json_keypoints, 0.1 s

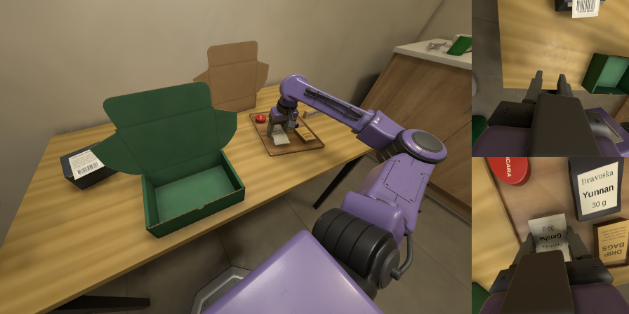R 473 -485 24, 16 -6 -99, -37 -93 0, 62. L 455 278 181, 15 -22 -96, -11 -97 21, 32. Base. Head -33 47. Camera 117 -43 450, 57 -37 -73, -54 -84 0
{"right": {"points": [454.1, -477.6, 142.2, 488.0, -447.4, 23.8, 457.9, -523.4, 24.0]}, "left": {"points": [437.4, 304.5, 296.6, 452.0, 252.4, 186.4, 457.9, 303.0, 175.5]}, "base": [0.0, 0.0, 0.000], "head": [-0.575, 0.825]}

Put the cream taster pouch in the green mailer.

{"right": {"points": [454.1, -477.6, 142.0, 487.7, -448.0, 23.6, 458.1, -522.7, 23.8]}, "left": {"points": [437.5, 304.7, 296.5, 452.0, 252.5, 186.3, 457.9, 303.2, 175.5]}, "base": [-0.1, 0.0, 0.000]}
